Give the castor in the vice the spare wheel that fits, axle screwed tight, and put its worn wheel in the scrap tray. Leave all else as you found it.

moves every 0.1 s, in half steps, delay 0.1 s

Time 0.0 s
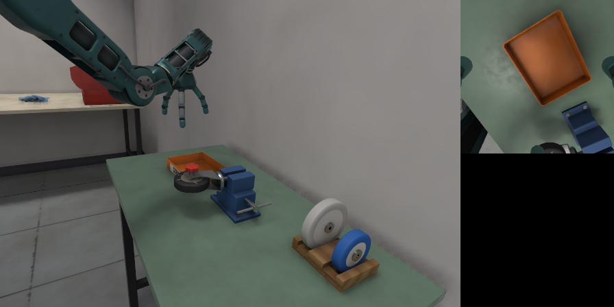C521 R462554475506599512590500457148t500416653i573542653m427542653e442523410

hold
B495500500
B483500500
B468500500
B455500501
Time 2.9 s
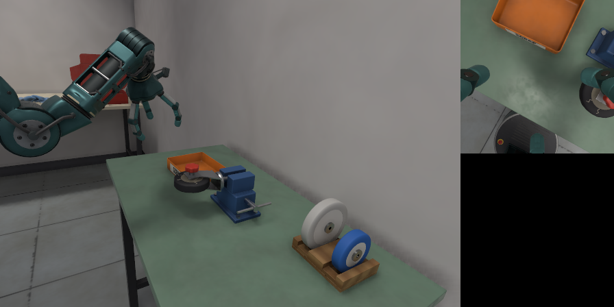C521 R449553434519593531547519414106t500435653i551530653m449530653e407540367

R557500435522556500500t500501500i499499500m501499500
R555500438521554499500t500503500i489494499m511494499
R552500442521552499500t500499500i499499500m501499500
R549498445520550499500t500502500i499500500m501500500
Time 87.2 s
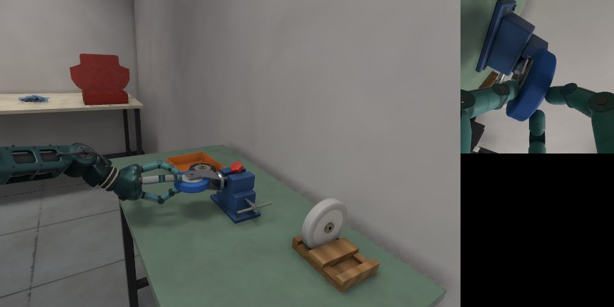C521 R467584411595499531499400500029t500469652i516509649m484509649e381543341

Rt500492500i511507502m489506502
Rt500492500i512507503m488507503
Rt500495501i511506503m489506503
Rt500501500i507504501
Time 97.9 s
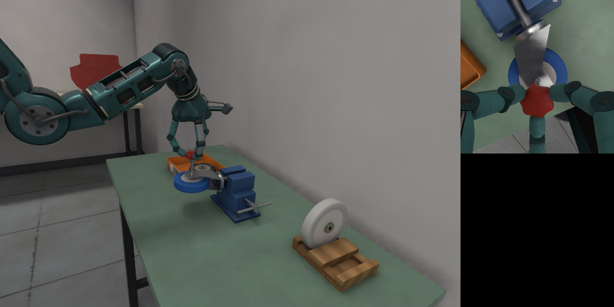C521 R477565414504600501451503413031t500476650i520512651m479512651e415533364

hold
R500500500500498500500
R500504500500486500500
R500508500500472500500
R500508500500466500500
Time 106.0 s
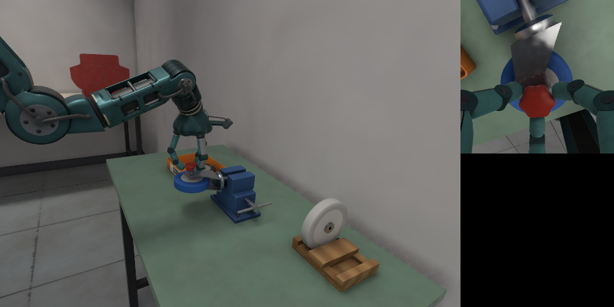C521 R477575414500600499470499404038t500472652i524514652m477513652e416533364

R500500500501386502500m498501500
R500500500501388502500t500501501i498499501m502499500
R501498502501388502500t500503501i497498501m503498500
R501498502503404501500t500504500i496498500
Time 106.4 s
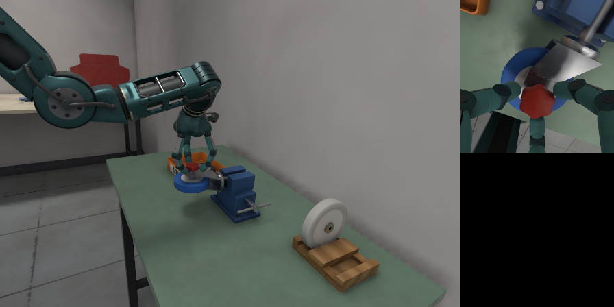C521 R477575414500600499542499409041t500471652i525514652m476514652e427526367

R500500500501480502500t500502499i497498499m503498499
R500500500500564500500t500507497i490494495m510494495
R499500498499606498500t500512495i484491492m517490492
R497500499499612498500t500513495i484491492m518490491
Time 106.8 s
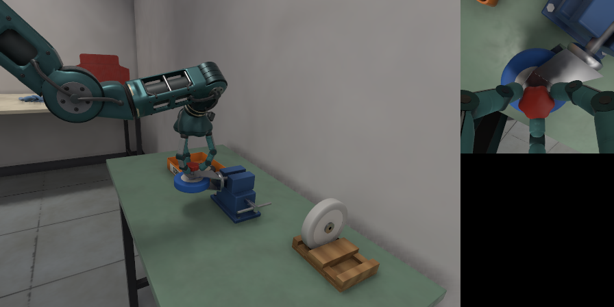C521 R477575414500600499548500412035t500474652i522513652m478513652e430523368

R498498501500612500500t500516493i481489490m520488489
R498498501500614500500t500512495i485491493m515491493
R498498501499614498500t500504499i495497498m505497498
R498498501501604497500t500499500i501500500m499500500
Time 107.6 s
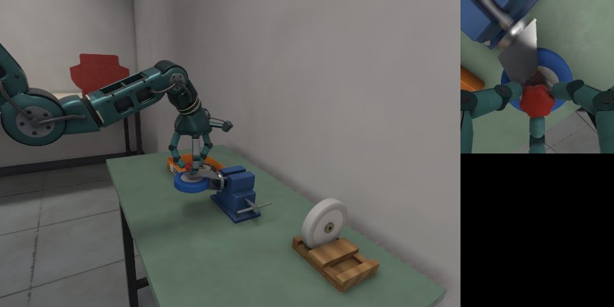C521 R477574414499600500433500426038t500472652i524514652m477513652e414534364

Ri502501500m498501500
R499502498500492500500t500499500i502501500m497502500
R499502498500452500500t500499500i502501500
R499502498500412500500t500498500
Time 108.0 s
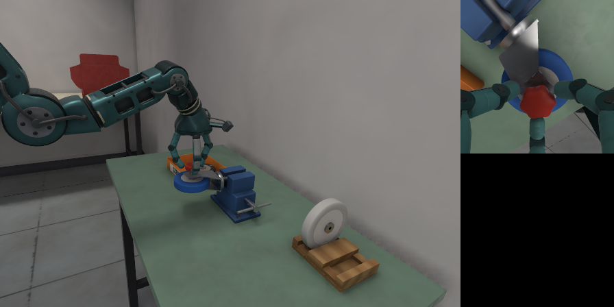C521 R477575414499600500438499422044t500469652i526515652m474515652e414534364

R502500499500392500500m499501500
R503500501500388500500
R503500501503388501500t500504500i495497499m505497499
R503500501503386501500t500501500i499499500m502499500
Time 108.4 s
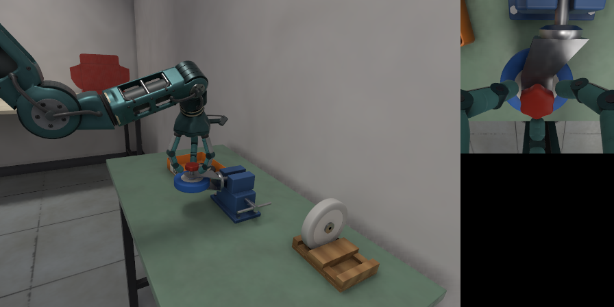C521 R477575414500600499501499400047t500468652i527516652m472516652e421530365

R503498501501388502500t500504500i497498500m504498500
R500498500501402502500t500504501i497498501m503498501
R500500500500480500500
R500500500499564498500t500504500i497498500m503498500
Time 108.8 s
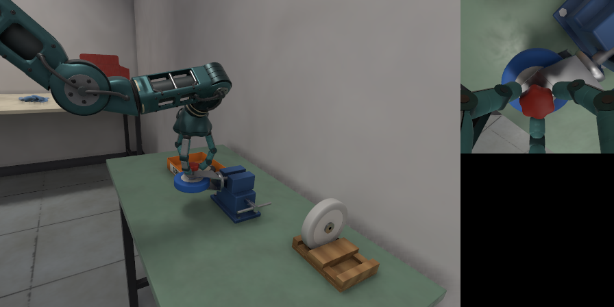C521 R477575414500600500573500431039t500472652i524514652m476514652e433520370

R499500498500606500500t500505497i493496496m508495496
R499498498500612500500t500510495i487493494m514492493
R500500500499612498500t500511495i486492493m515491492
R500500500499612498500t500509497i490494496m510494496
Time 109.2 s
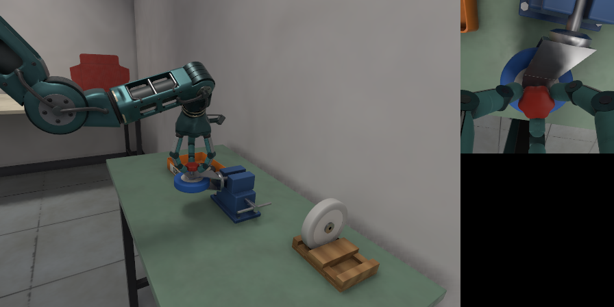C521 R477575414499600499509499400034t500473652i522512652m478512652e424528366

R500498500499614498500t500502499i497498499m503498499
R500498500501598497500t500499500i501501500m499501500
R500498500502520499500t500498500i502501500m498501500
R500500500500436500500t500498500i502501500m498501500
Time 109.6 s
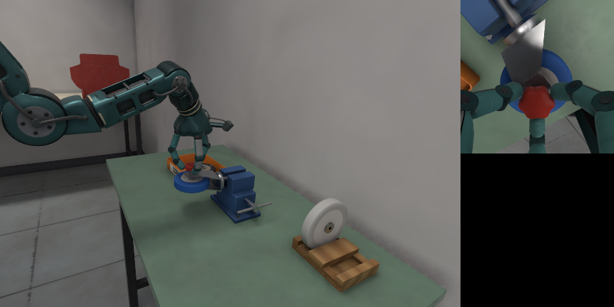C521 R477575414500600500441500419037t500472652i523513652m477513652e414533364

R502502499500396500500t500497500i502501500m498501500
R503502501501388502500
R501500502501386502500t500499500m498501500
R500498500501386502500t500502500i498499500m502499500
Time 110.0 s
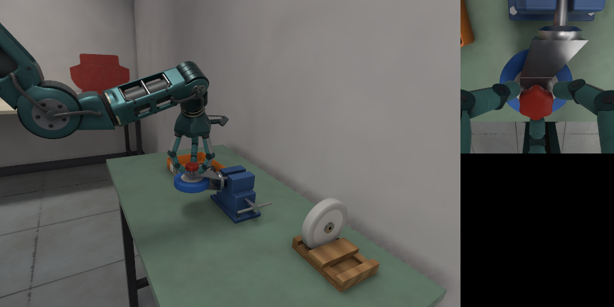C521 R477575414500600499512499401042t500469652i525514652m475514652e421530365

R500498500501388502500t500504500i497498500m504498500
R500498500503404501500
R501500502502480499500t500504500i497498500
R500500500500564500500t500503499i495497498m505497498
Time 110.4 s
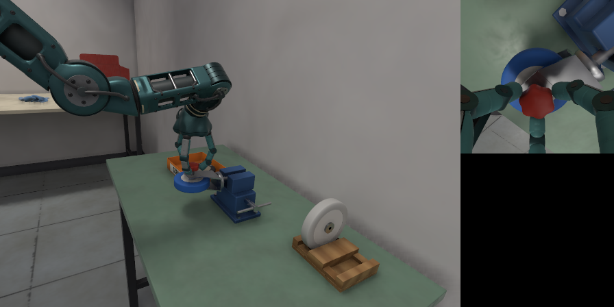C521 R477575414500600500574500433037t500472652i523513652m477513652e432520370

R499500498498604501500t500512495i484491492m517490492
R497500499500612500500t500519491i477487487m525486486
R498500501499614498500t500519491i477487487
R498498501499614498500t500514494i483490492m517490491
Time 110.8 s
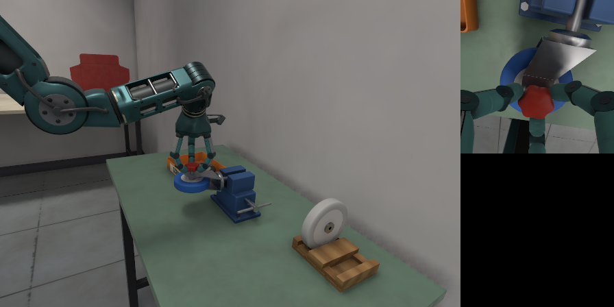C521 R477575414499600499519500402033t500474652i521512651m479512652e424528366

R500498500499612498500t500504499i494497498m506497498
R501498502501596497500t500499500i501500500m499500500
R501498502501520497500t500498500i501501500m499501500
R500500500500436500500t500498500i502501500m499501500
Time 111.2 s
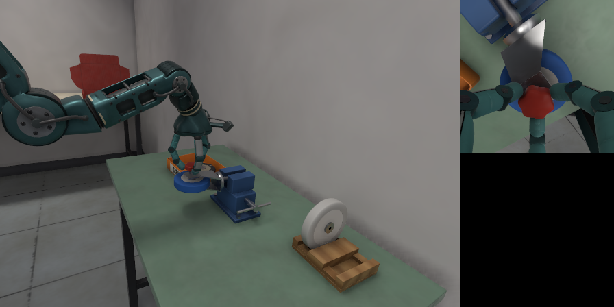C521 R477575414500600500442500419036t500473652i522513652m478513652e414533364

R502502499501396502500t500497500i502501500m498501500
R503502501501388502500t500499500i501501500
R501500502500388500500
R500498500502386499500t500502500i498499500m502499500
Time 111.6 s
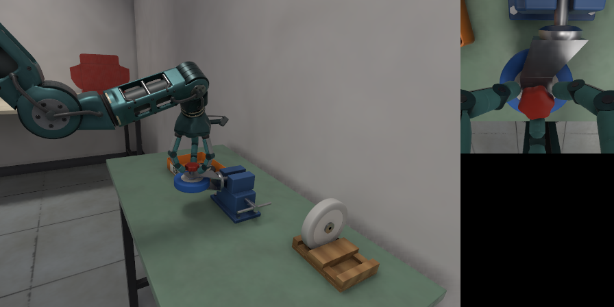C521 R477575414500600499501499400040t500470652i524514652m476514652e421530365

R500498500501386502500t500504500i497498500m503498500
R501498502501404502500
R501498502501480502500t500504500i501500500
R500500500500564500500t500503499i494497498m506496498
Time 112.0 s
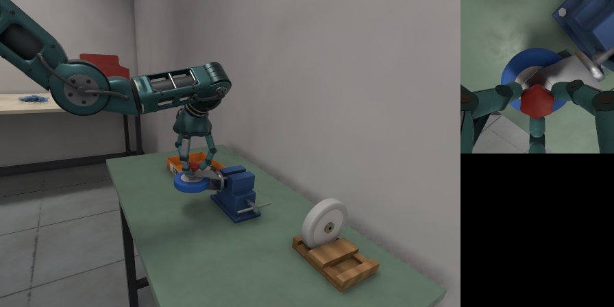C521 R477575414500600500574500433037t500473652i523513652m477513653e432520370

R499500498499604498500t500511495i484491492m518490491
R499500498499614498500t500515494i480489490m521488489
R498500501500614500500t500516493i480489490m522488488
R498500501500612500500t500513495i485491493m516491492
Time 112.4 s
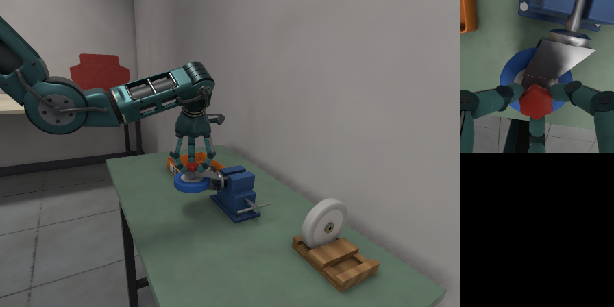C521 R477575414499600499508499400033t500474652i521512651m479512652e424528366

R500500500499612498500t500504499i495497498m506497498
R501498502499604498500t500499500i501500500m499500500
R501498502501566497500t500498500i502501500m499501500
R501500502501526497500t500498500i502501500m499501500
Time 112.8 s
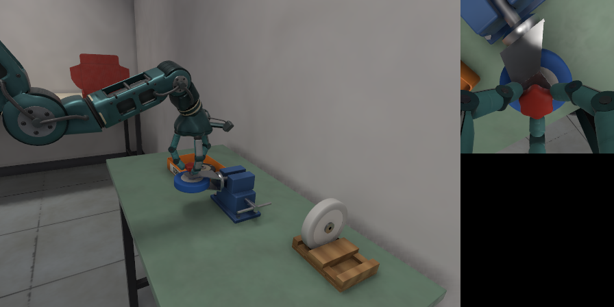C521 R477575414499600500437499422036t500473652i522513652m477513652e415533364

Rt500497500i502501500m499501500
Rt500497500i502501500m498501500
Rt500498500i502501500m498501499
R500500500500492500500m498501499
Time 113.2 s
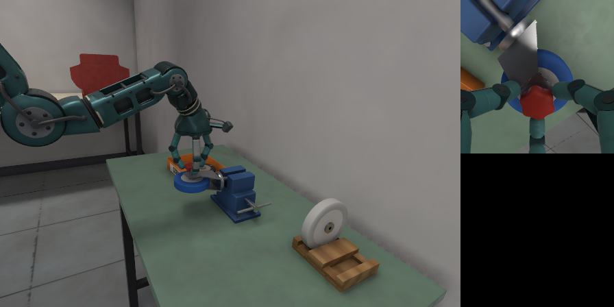C521 R477575414500600500433500426041t500469652i524514652m475514653e413534364

R497500499498452501500i502501500m497501500
R499500498499412503500t500499500i502501500
R502500499501392502500
R503500501503388501500
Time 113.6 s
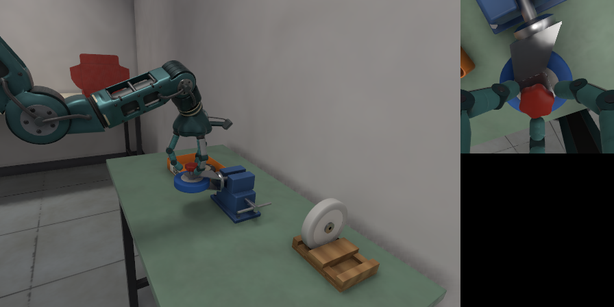C521 R477575414499600499461499408045t500469652i526515652m473516652e416533364

R503500501503386501500t500503499i496498499m504497498
R502500499502388499500t500501500i499500500m502499500
R501500502500388500500t500503501i497498501m503498501
R501498502501404502500t500503501i498499501m502499501
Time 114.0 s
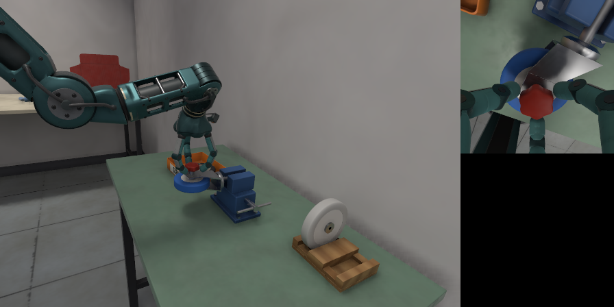C521 R477575414500600500551500414042t500470652i525514651m475514652e427526367

R501498502501480502500t500504501i497498501m504498501
R502500499500564500500t500501500i499499500m502499500
R498500496499604498500t500507497i490494496m511494496
R497498499499612498500t500514494i483490492m518489491
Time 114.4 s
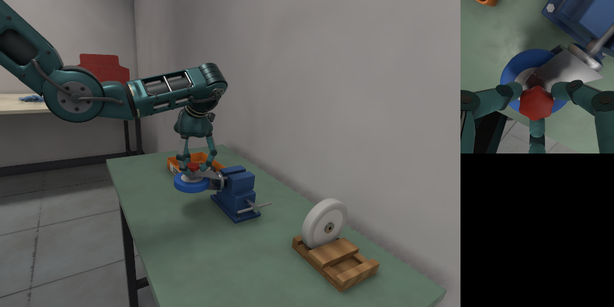C521 R478575414499600499549500413038t500472653i523513653m476514653e430523368

R498500501500614500500t500517493i481489490m520488489
R500500500500612500500t500512495i486492493m513492493
R500500500499612498500t500504499i496498499m504498499
R501500502501598497500t500499500i501501500m499501500
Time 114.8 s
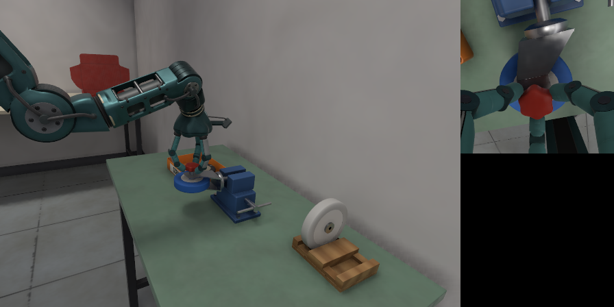C521 R477575414499600499468499405033t500474652i521512652m479512652e419531364

R501500502501520497500t500498500i502501500m499501500
R500500500500436500500t500497500i502501500m498501500
R502502499499396503500t500497500i502501500m498501500
R503502501501388502500
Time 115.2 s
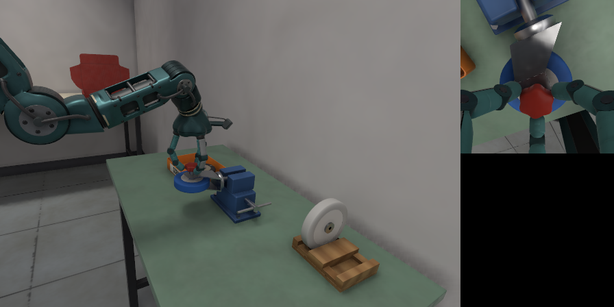C521 R477575414500600499471499404039t500471652i523513652m477514652e416533364

R501500502503388501500i502501500m497501500
R500498500503386501500t500503500i498499500m502499500
R500498500500388500500t500504500i496498500m504498500
R500498500500404500500t500504500
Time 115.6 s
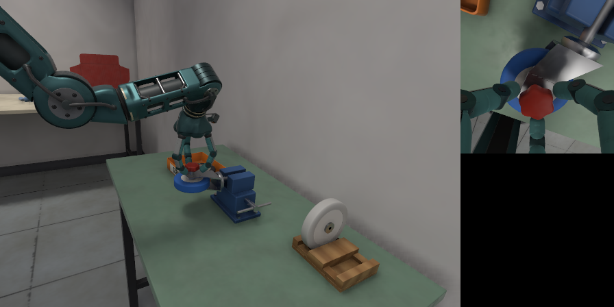C521 R477575414500600500552500414040t500471652i524514652m476514652e427525367

R501498502501480502500t500501500i499500500m501500500
R501500502500564500500t500507497i490494495m509495495
R499500498499604498500t500514494i482490491m519489490
R497500499500612500500t500513495i484491492m518490491
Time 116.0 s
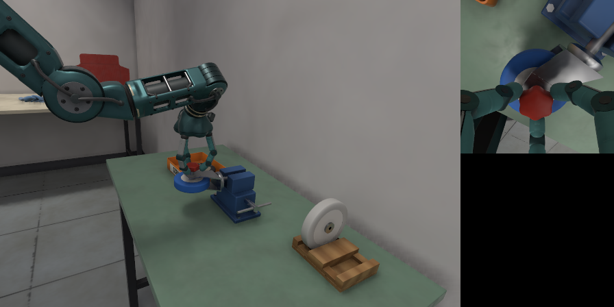C521 R478575414500600499548499413035t500473652i521512651m478513652e430523368

R498498501500612500500t500515494i483490491m519489490
R498498501499612498500t500512495i486492493m516491492
R498498501499614498500t500504499i495497498m505497498
R498498501501598497500t500499500i501500500m499500500
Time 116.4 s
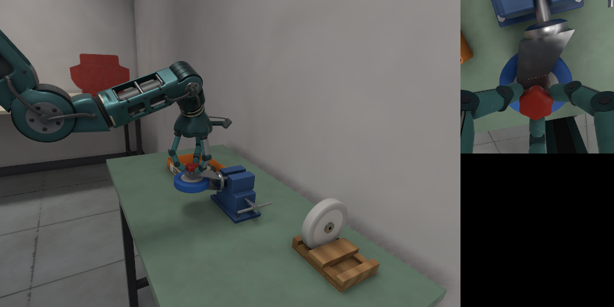C521 R477575414499600499478499402033t500474652i521512651m478512652e419531364

R501498502501520497500t500498500i501501500m499501500
R501500502499438498500t500498500i502501500m499501500
R502500499500396500500t500498500i501501500m498501500
R502500499500388500500
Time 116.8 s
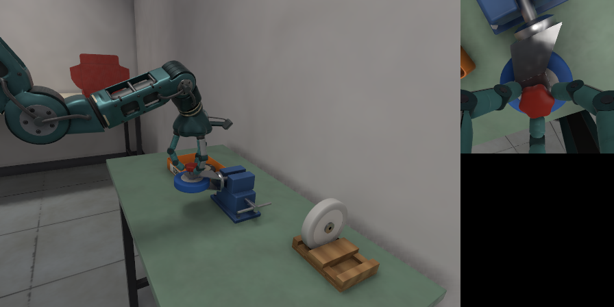C521 R477575414500600499471499404038t500471652i523513652m477513652e416533364

R503500501501386502500t500500499
R501500502501386502500t500502501i499499501m502499501
R501498502503388501500t500503501i497498501m503498501
R500498500503404501500t500503501
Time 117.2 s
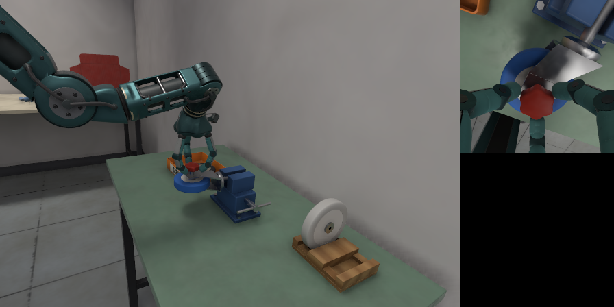C521 R477575414500600499552500415039t500471652i524514652m476514652e427525367

R500498500500480500500t500501499i498499499m503498499
R500500500497564499500t500506497i491495495m509495495
R499500498499606498500t500508497i490494495m512493494
R499500498502614499500t500509497i489494495m512493494
